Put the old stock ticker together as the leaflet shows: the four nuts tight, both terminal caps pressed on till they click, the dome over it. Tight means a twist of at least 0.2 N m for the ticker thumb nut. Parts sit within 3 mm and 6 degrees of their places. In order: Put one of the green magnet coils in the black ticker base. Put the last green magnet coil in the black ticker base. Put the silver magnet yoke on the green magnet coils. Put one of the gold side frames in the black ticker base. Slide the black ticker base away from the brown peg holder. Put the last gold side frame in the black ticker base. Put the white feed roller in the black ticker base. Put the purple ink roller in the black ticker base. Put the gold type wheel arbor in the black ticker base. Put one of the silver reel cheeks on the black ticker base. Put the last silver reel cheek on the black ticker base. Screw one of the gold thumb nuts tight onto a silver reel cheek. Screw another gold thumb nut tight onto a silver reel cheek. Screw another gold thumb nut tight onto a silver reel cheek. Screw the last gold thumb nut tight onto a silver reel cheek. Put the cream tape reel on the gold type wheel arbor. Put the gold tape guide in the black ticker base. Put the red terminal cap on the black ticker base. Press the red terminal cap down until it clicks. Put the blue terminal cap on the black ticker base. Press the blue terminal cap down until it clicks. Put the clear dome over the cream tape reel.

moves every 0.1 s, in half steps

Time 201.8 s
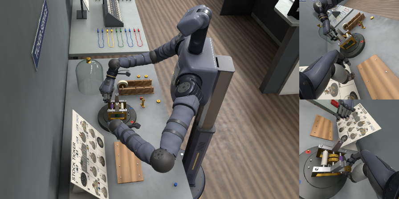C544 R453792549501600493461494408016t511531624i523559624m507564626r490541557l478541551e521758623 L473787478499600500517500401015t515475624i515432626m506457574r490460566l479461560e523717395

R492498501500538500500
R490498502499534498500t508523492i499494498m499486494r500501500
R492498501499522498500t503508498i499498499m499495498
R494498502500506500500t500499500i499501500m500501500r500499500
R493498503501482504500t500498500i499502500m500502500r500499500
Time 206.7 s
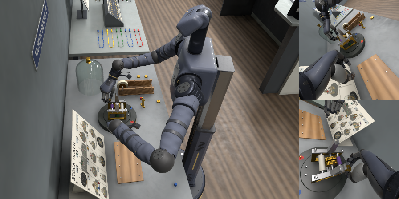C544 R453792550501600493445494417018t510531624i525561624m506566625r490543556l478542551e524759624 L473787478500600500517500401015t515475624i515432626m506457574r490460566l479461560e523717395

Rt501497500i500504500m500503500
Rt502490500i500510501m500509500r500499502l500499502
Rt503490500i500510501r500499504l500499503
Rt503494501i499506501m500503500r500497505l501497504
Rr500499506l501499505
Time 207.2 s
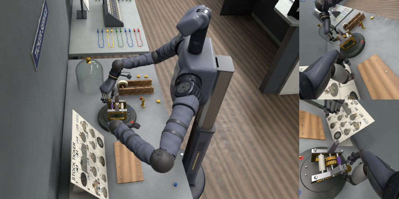C544 R453793550501600493444494417038t513520624i524573625m506574625r490541560l478540554e524759624 L473788478500600500517500401015t515475624i515432626m506457574r490460566l479461560e523717395

hold
R497490499500502500500t501500500r500500504l500500503
R494472500
R492464501r500500502l500500502
R496466501
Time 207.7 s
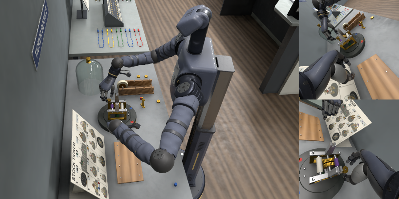C544 R452789549500600493444494418037t515520624i524573625m506573625r490540565l479539558e522758624 L473787478500600500517500401015t515475624i515432626m506457574r490460566l479461560e523717395

R500478500
R500490500
hold
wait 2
Rt500499500i500503500
Rt500491502i498511502m500490494
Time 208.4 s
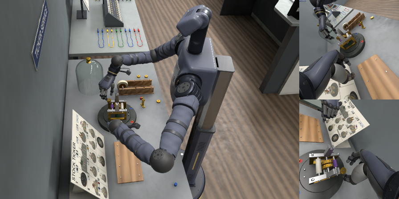C544 R452785550501600493444494418039t515520624i524575626m506572625r490541566l479539560e521757625 L473788478500600500517500401015t515475624i515432626m506457574r490460566l479461560e523717395

Rt500480501i496520501m499478478
Rt501475500i494525499m500473460
Rt500477497i494520497m501484461
Rt500486497i495512497m501494474
Rm500498492
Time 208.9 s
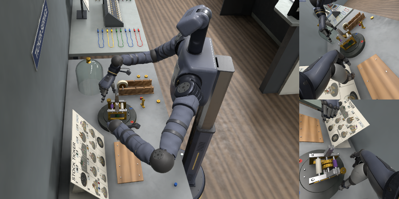C544 R452785549501600493444494418070t515489623i515604624m506544577r490541566l479539560e521757625 L473788478500600500517500401015t515475624i515432626m506457574r490460566l479461560e523717395

Ri499502499m500499495
Rt500502500i500499500
R501492502t500513501i500491501
R504478505t500516501i500488501
R513484527501498502500t500514501i500489500
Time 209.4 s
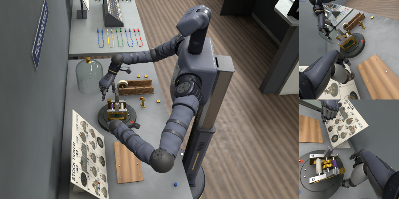C544 R453782550500600493444494417051t515502624i515593626m506544574r490541566l479539560e521757625 L473788477500600500517500401015t515475624i515432626m506457574r490460566l479461560e523717395

R526504559503494501500t500513500i500489500
R536518580502492499500t500513500i500489500
R541520591500490500500t500512500i500489500
R542522595502490499500t500509500i500489500
R542522593502490499500t500503500i500496500
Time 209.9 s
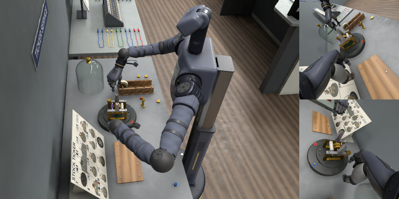C544 R463787574500600495451496413026t515518624i515576626m506543574r490541566l479539560e535751641 L473787478500600500517500401015t515475624i515432626m506457574r490460566l479461560e523717395

R541522591502490499500t501514498i501486498m500500498r500500498l500500498
R543522591502490499500t500499500i500498500m500500501r499500500l501500500
R542522593503490501500t501509498i501487498m500500499r500500499l500500499
R542524595503490501500t499495501i499504501m500500501r500500501l500500501
R542524593502490499500
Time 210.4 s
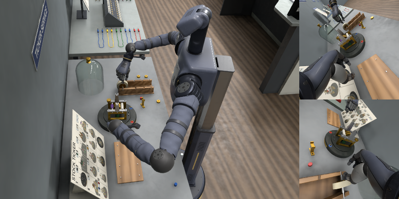C544 R475793599500600496460497409017t515524624i515569625m506543573r490540565l478539559e552738654 L473787478500600500517500401015t515475624i515432626m506457574r490460566l479461560e523717395

R542522593502490499500
R542522593502490499500t500498500i500502500
R542522593504490499500
R542522593504490500500
R542522593503490501500
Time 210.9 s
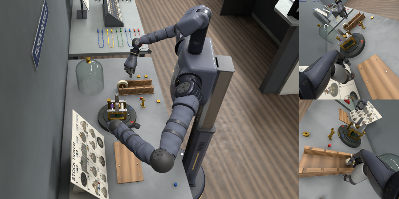C544 R487799625500600499468499405023t515520624i515573626m506543574r490540566l478539559e563724661 L473788478500600500517500401015t515475624i515432626m506457574r490460566l479461560e523717395

R544524592502490499500
R544524592502490499500
R538534584502490499500
R530550570502492499500
R520556544502496499500
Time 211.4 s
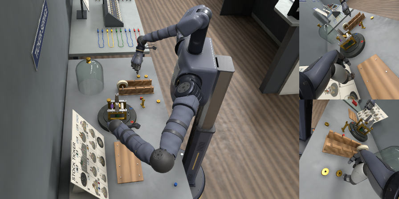C544 R497809647499600499476499403023t515520624i515573626m506543574r490540566l478539559e566722661 L473787478500600500517500401015t515475624i515432626m506457574r490460566l479461560e523717395

R509548518502498499500
R503532503
hold
hold
hold
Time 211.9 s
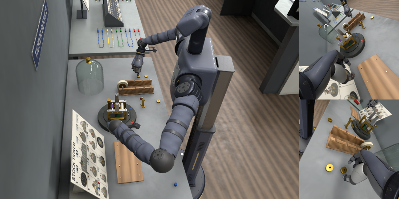C544 R497815648500600500476500403023t515520624i515573626m506543574r490540566l478539559e566728659 L473788477500600500517500401015t515475624i515432626m506457574r490460566l479461560e523717395

R500504500
R498518501
R497530499
R497530499
R500526500502498499500
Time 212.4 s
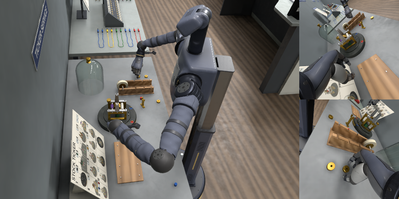C544 R497821648500600500476500403023t515520624i515573626m506543574r490540566l478539559e565733657 L473787478500600500517500401015t515475624i515432626m506457574r490460566l479461560e523717395

hold
R500504500
hold
Rt500505500i499496500
Rt500512500i500488500
Rt500505499i500495499
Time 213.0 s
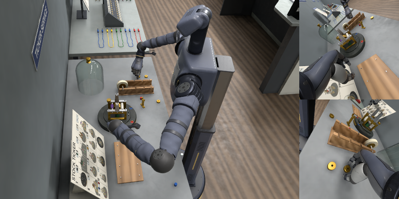C544 R497822648500600500477500403017t515525624i515570626m506543574r490540566l478539559e564735656 L473787477500600500517500401015t515475624i515432626m506457574r490460566l479461560e523717395

Rt501509498i501490497m500500497r500500498l501500498
Rt501512497i501488496r500500497
Ri501489498m500500497l501500497
Rm500500497r500500497
Rm500500497r500500497l500500498
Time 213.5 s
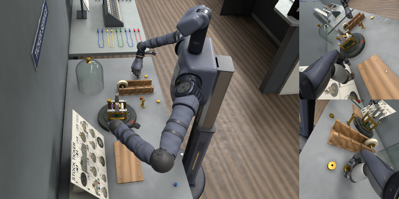C544 R497822648500600500477500403009t515530624i515564625m506543570r490540563l479539556e564735656 L473787478500600500517500401015t515475624i515432626m506457574r490460566l479461560e523717395

Rm500500497r500500497l500500498
Rm500500497r500500497l500500498
hold
Rm500500497r500501497l500501498
hold
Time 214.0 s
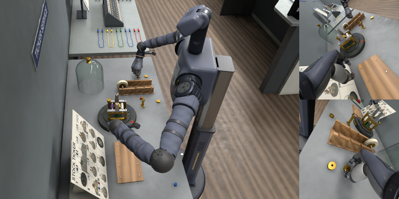C544 R497822648500600500477500403009t515529624i515564625m506544565r490541558l479540553e564735656 L473787478500600500517500401015t515475624i515432626m506457574r490460566l479461560e523717395

R500498500
R500482500m500501498r499501499l500501498
R500460500
R501432502
R501412497i502490497r500501499
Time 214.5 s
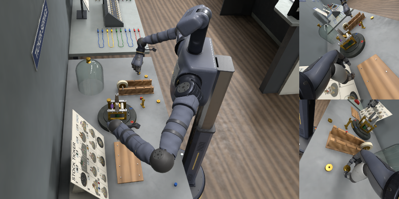C544 R497813649500600501477501403009t515530624i515564625m506545563r490542557l478541551e566728659 L473788478500600500517500401015t515475624i515432626m506457574r490460566l479461560e523717395

R494402481
R486406460e488394524
R477430432
R468454409
R464468400
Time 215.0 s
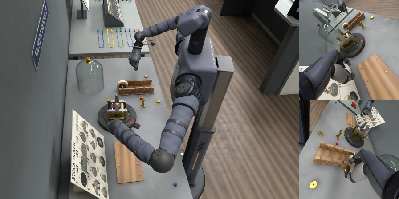C544 R491792632500600501477501403009t515530624i516564625m506545563r490542556l478541551e564710664 L473788477500600500517500401015t515475624i515432626m506457574r490460566l479461560e523717395

R464472400
R466474399
R464474398498498501500
R464474398
R464474398
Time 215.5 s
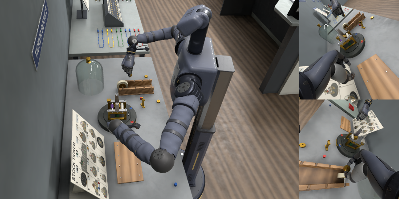C544 R481785604500600501478501402009t515530624i516564625m506545563r490542556l478541551e557729659 L473787478500600500517500401015t515475624i515432626m506457574r490460566l479461560e523717395

R465474398
R465474398
R465474398
R465474398
R464474400501498502500
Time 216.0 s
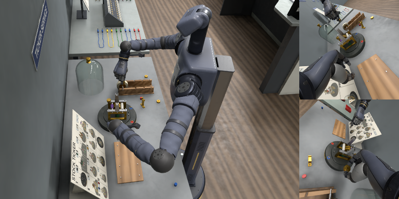C544 R471778576500600501478501402009t515530624i516564625m506545563r490542556l478541551e537744647 L473787478500600500517500401015t515475624i515432626m506457574r490460566l479461560e523717395

R464474400
R465474398
R465474398498500501500
R466474399
R466480399
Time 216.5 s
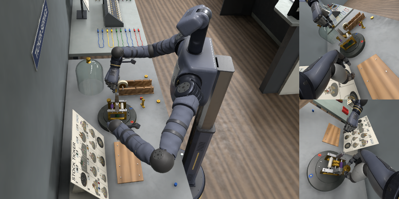C544 R461771548500600501479501402009t515530624i516564625m506545563r490542556l478541551e515750628 L473787478500600500517500401015t515475624i515432626m506457574r490460566l479461560e523717395

R467502401500498500500
R468526409
R477556436
R488578464
R497570486
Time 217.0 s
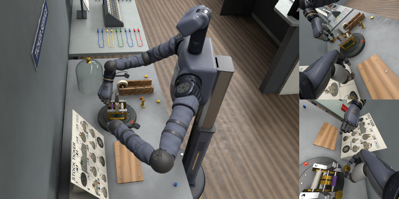C544 R455783529501600501480501402009t515530624i516564625m506545563r490542556l478541551e507754611 L473788477500600500517500401015t515475624i515432626m506457574r490460566l479461560e523717395

R500546500
R501524502
hold
hold
hold
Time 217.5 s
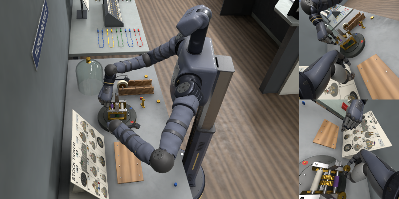C544 R455788529500600501480501402009t515530624i516564625m506545563r490542556l478541551e509756610 L473788477500600500517500401015t515475624i515432626m506457574r490460566l479461560e523717395

hold
R503504501497500503500
R503508501497500508500
R501510502
R501510502
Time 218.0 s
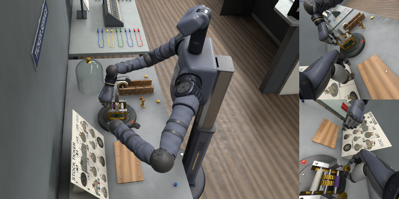C544 R455789530497600499480499402009t515530624i516564625m506545563r490542556l478541551e510757611 L473787478500600500517500401015t515475624i515432626m506457574r490460566l479461560e523717395

R500510500
R500512500
R500508500
hold
hold
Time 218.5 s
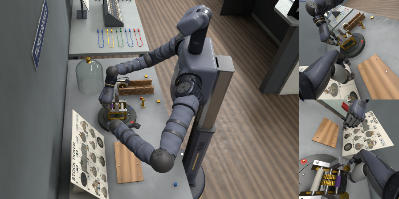C544 R455791530497600499480499402009t515530624i516564625m506545563r490542556l478541551e511758611 L473787477500600500517500401015t515475624i515432626m506457574r490460566l479461560e523717395

R500500500500500496500t500505499i500495499
R499500503501500493500t500499500i500499500
R501500514t500498500i500501500
R502500525t500498500i500502500
R482500514
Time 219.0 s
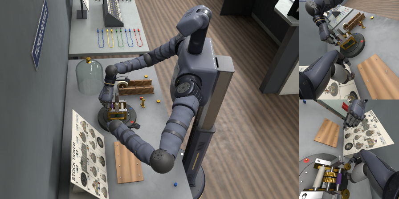C544 R455791532500600500480500402016t515528624i515573626m506545563r490542556l478541551e511757612 L473788477500600500517500401015t515475624i515432626m506457574r490460566l479461560e523717395

R465502493i501495499
R484502472i501493499
R522502463t500499500i500498499m500499503r500499502l500499501
R545498484i499500500m500499507r500499504l500499503
R551498510t504502500
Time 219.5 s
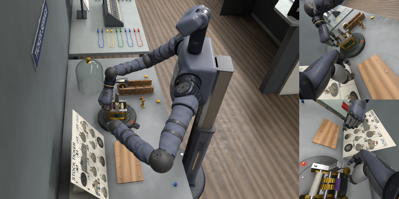C544 R457791528500600500480500402018t511522624i515567625m506543567r490541559l478540553e510758609 L472788477500600500517500401015t515475624i515432626m506457574r490460566l479461560e523717395

R522500528t507506500
R480500536t503503500m500500502r500500502l500500502
R454500514t501500500i500501500m500500502
R446502494t500499500i500496499m500500502r500500502
R481502473t499499500i500494499m500500502r500500502l501500502
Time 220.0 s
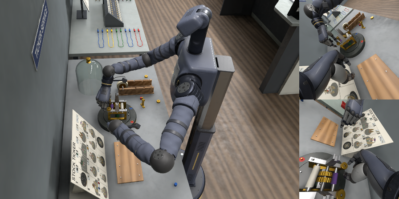C544 R451791531500600500480500402015t516526624i515569625m506543571r490541561l478540555e508756610 L473788477500600500517500401015t515475624i515432626m506457574r490460566l479461560e523717395

R523500465i500498500m500500502r500500502
R548498485m500500502r500500502
R551498510r500500502l500500502
R520500529t506506500
R478500537r500499501
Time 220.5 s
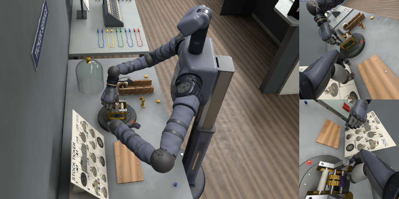C544 R458791531500600500480500402015t515526625i515569626m507543573r490541565l478540558e512758612 L473787477499600500517500401015t515475624i515432626m506457574r490460566l479461560e523717395

R454500514t501501500m500501501r500499501l500499501
R448502493
R481502473i500494499
R523500465i500499500r500500501l501500501
R548498485
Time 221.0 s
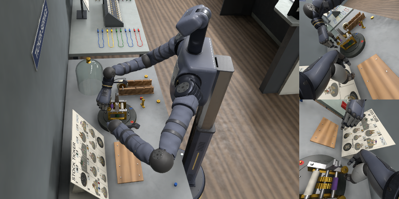C544 R452792528500600500480500402017t512524625i515567625m507544574r490540566l478539559e508757608 L472788478500600500517500401015t515475624i515432626m506457574r490460566l479461560e523717395

R553498509
R520500529
R478500537
R454500514
R447502491
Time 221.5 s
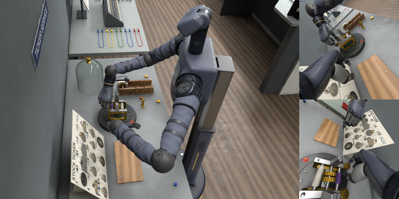C544 R453791531500600500480500402016t515526625i515571626m507544574r490540566l479539560e510757612 L473787477499600500517500401015t515475624i515432626m506457574r490460566l479461560e523717395

R481502473i500494499
R523500465
R548498485i500499500
R551498510
R520500529
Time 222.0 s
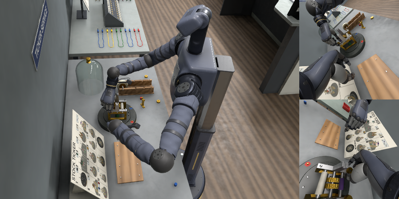C544 R459792529499600500480500402015t515525625i515567626m507544574r490540566l479539560e511758611 L473787478500600500517500401015t515475624i515432626m506457574r490460566l479461560e523717395

R480500536
R454500514
R448502493i499497499
R481502473i499494499
R523500465i500498499
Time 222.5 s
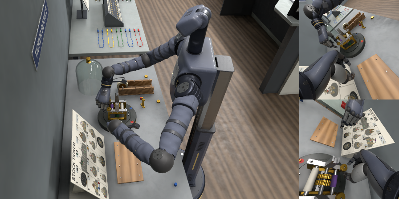C544 R452792528500600500480500402015t514525625i515567626m507544574r490540566l479539560e508756609 L472788478500600500517500401015t515475624i515432626m506457574r490460566l479461560e523717395

R546498486i500499500
R551498510i500501500
R520500529t505506499i500501500
R477500535t501502500
R454500514
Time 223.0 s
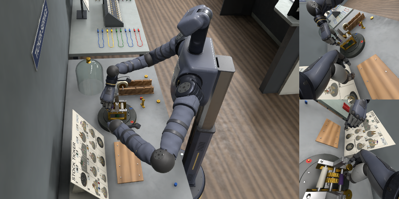C544 R457792532500600500480500402016t515526624i516571626m507544574r490540566l479539560e512758613 L473787477499600500517500401015t515475624i515432626m506457574r490460566l479461560e523717395

R448502493
R481502473i500494499
R519500462i500498500
R524496473
R514498488
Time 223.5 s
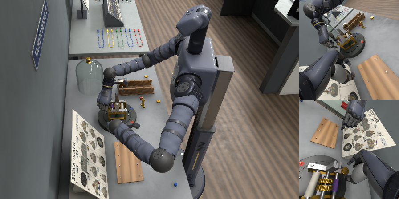C544 R453792527499600500480500402021t510520625i515568625m507544574r490540566l479539560e508757608 L473787478500600500517500401015t515475624i515432626m506457574r490460566l479461560e523717395

Rt507506499
Rt508508499
R509498496t509510499
R528498506t509511498
R543500515t510512498
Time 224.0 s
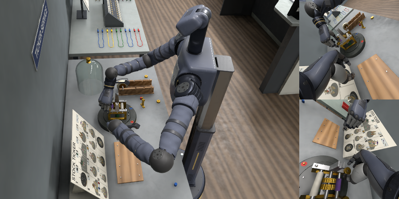C544 R457792528500600500480500402017t516524624i515568625m507544574r490540566l479539560e510758609 L473788478500600500517500401015t515475624i515432626m506457574r490460566l479461560e523717395

R520500529t508512498
R480500536t500502500
R454500514t496496501
R447502491t495495501
R479502474t497496501
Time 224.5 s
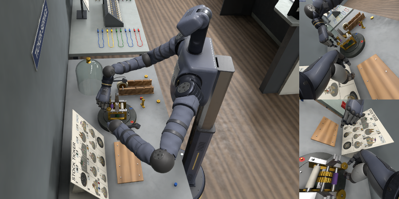C544 R451792530500600500480500402014t516527624i515568626m507544574r490540566l479539560e508756610 L473788477500600500517500401015t515475624i515432626m506457574r490460566l479461560e523717395

R523500465
R548498485
R552498511
R520500529t506506499
R477500535t502503500
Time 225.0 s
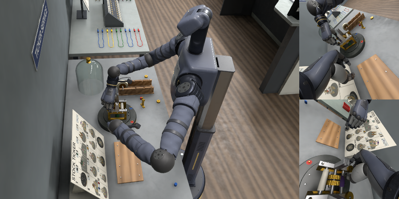C544 R458792531499600500480500402015t516526624i515569626m507544574r490540566l479539560e512758612 L473787478499600500517500401015t515475624i515432626m506457574r490460566l479461560e523717395

R454502514t500501500
R448502493
R481500473i499494499
R523500465i500498500
R548498485i500500499
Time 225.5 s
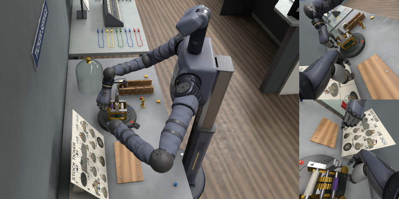C544 R453792527499600500480500402019t510522625i515567625m507544574r490540566l479539560e508757608 L473788478500600500517500401015t515475624i515432626m506457574r490460566l479461560e523717395

R551498510i500501500
R520500529t507506499
R478500537t502502499
R454502514
R448502493t499499500i500496499
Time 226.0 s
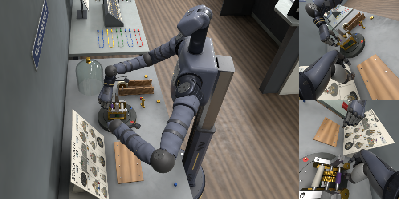C544 R452792532500600500480500402016t516526624i515571626m507544574r490540566l479539560e510757612 L473787477499600500517500401015t515475624i515432626m506457574r490460566l479461560e523717395

R483502473i500494499
R523500465
R548498485i500499500
R551498510
R520500529t506506500
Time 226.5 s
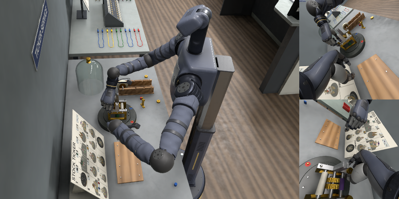C544 R459792529499600500480500402016t514525624i515567625m507544574r490540566l479539560e511758611 L473787478500600500517500401015t515475624i515432626m506457574r490460566l479461560e523717395

R478500537t502503500
R454502514t500501500
R448502493
R481502473
R523500465
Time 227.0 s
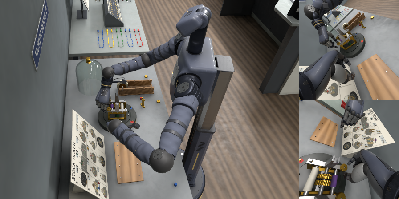C544 R452793528500600500480500402015t514525624i515568625m507544574r490540566l479539560e508756609 L472788478500600500517500401015t515475624i515432626m506457574r490460566l479461560e523717395

R548498485
R551498510
R520500529t506506500
R478500537t502502500
R454500514
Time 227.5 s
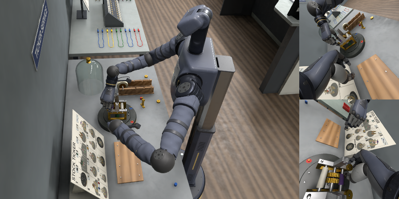C544 R456792532500600500480499402017t515526624i516573626m507544574r490540566l479539560e512757613 L473787477499600500517500401015t515475624i515432626m506457574r490460566l479461560e523717395

R448502493
R481502473
R523500465
R546498486
R551498510
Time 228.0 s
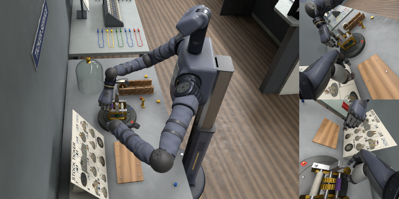C544 R457792528500600500480500402018t513522625i515568625m507544574r490540566l479539560e509757609 L473788478500600500517500401015t515475624i515432626m506457574r490460566l479461560e523717395

R520500529
R478500537
R454502514
R445502496
R464500491
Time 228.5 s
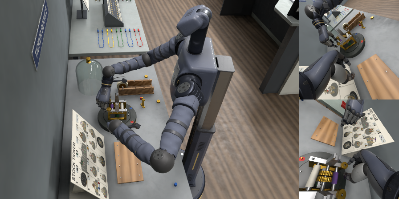C544 R451792531500600500480500402015t515526624i515569625m507544574r490540566l479539560e508756610 L473788477500600500517500401015t515475624i515432626m506457574r490460566l479461560e523717395

R490500496
hold
hold
hold
R498500501
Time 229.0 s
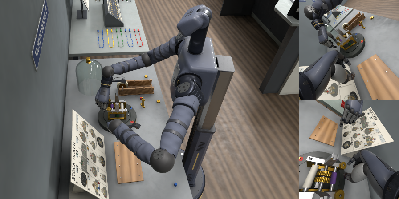C544 R450792531500600500480500402015t515526624i515568625m507544574r490540566l479539560e508756609 L473787478500600500517500401015t515475624i515432626m506457574r490460566l479461560e523717395

R496500501
hold
hold
hold
hold
